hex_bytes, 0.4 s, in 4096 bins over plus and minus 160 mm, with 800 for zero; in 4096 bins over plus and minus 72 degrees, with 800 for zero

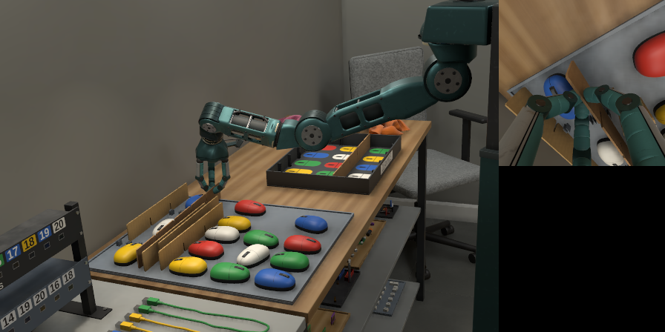R -153 639 1696, -9 99 4, 10 5 -99, 0, tips 0 -6 152, 9 5 152, -6 3 152. Base. Camera 701, -2 32 95, 100 7 0

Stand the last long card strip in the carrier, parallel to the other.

99E529804800800800DE1800800800800800800800800800800800800
